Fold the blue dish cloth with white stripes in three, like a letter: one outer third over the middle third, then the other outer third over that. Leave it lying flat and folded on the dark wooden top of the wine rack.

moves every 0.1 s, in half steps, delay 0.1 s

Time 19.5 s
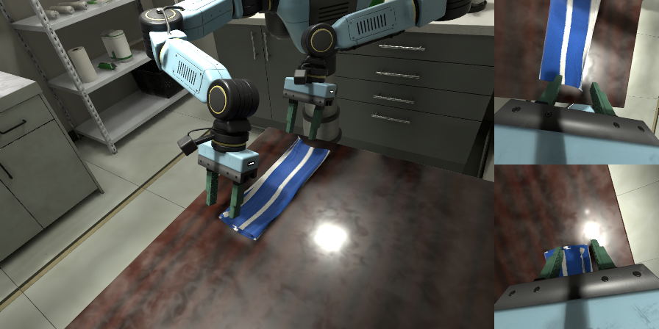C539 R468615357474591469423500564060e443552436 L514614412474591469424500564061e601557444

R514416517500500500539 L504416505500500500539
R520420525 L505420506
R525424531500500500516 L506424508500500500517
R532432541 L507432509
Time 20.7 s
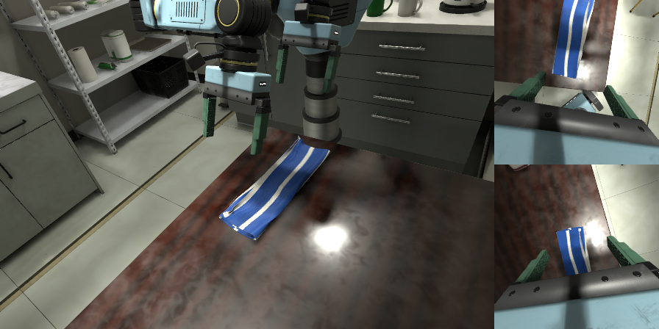C539 R478587368474591468423500564110e440539440 L516586415474591469424500565110e605540445

hold
hold
hold
hold
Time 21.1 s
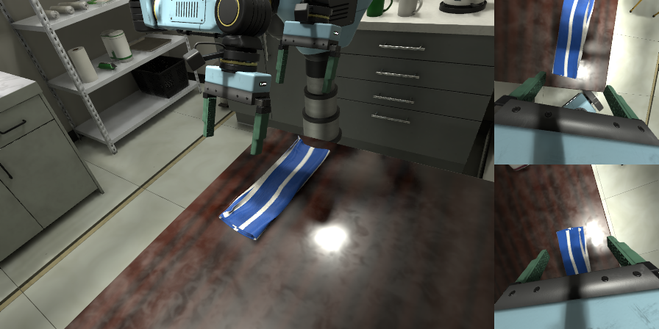C539 R478587368474591468423500564110e440539439 L516586415474591469424500565110e605540445

hold
hold
hold
hold
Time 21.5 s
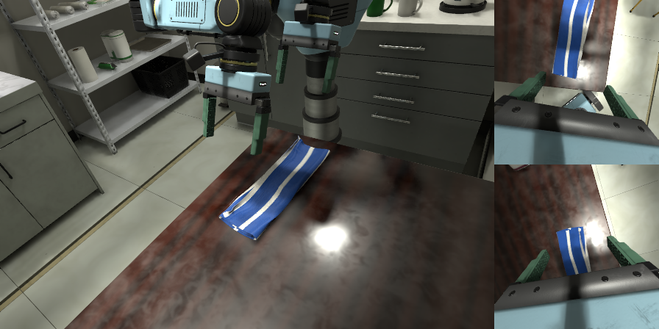C539 R478587368474591468423500564110e440539440 L516586415474591469424500565110e605540445

done
